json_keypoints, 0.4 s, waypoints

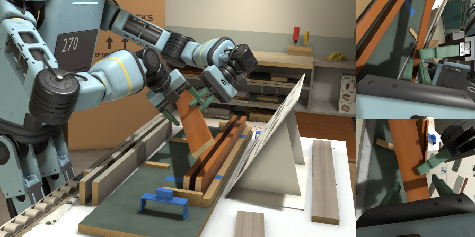R 454 -29 157, 49 53 -69, 69 25 68, 82. L 467 8 165, -53 -55 -65, -64 -24 73, 15. Base. Camera 799 -1407 494, -25 94 -25, 96 27 5
{"right": {"points": [394.5, -92.4, 240.5, 418.9, -41.9, 122.8, 488.7, -16.5, 192.0]}, "left": {"points": [530.7, 74.5, 242.1, 456.1, 4.2, 177.3, 478.3, 12.4, 152.1]}, "base": [0.0, 0.0, 0.000]}

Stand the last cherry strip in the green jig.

{"right": {"points": [376.9, -131.8, 282.5, 394.9, -85.5, 162.1, 471.1, -62.4, 225.1]}, "left": {"points": [530.8, 74.3, 244.1, 461.2, 5.9, 173.5, 474.2, 10.5, 159.1]}, "base": [-0.2, 0.1, 0.000]}
